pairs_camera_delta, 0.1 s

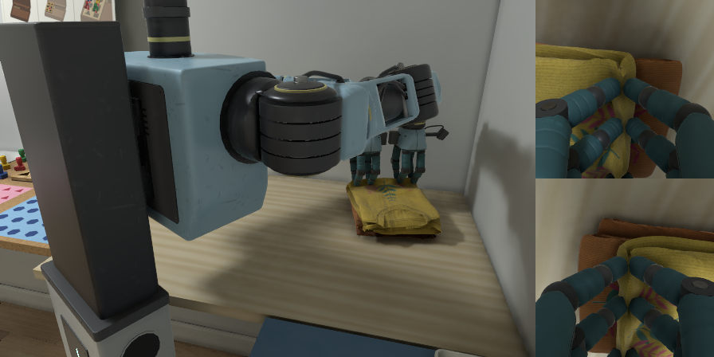R 354 -4 1001, 2 92 39, 5 39 -92, 0, tips 18 -5 132, 19 10 132, -19 11 130, -19 -5 132. L 245 1 999, 2 92 39, -5 -39 92, 0, tips 19 6 131, 19 -10 132, -19 -8 131, -19 8 131. Base. Camera 465, -2 -93 -38

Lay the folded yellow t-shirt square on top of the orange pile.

R: position x=+1 y=-3 z=+5 rotation rx=+1.4 ry=+0.3 rz=+0.2 thumb thumb_x=+0 thumb_y=+31 thumb_z=-23 index index_x=+0 index_y=-45 index_z=-37 middle middle_x=+0 middle_y=-40 middle_z=-30 ring ring_x=+0 ring_y=+40 ring_z=-36 | L: position x=+0 y=-4 z=+5 rotation rx=+1.4 ry=+0.3 rz=+0.3 thumb thumb_x=+0 thumb_y=-31 thumb_z=-22 index index_x=+0 index_y=+44 index_z=-36 middle middle_x=+0 middle_y=+42 middle_z=-35 ring ring_x=+0 ring_y=-41 ring_z=-35 | base forward=+0 left=+0 turn_left=+0.0
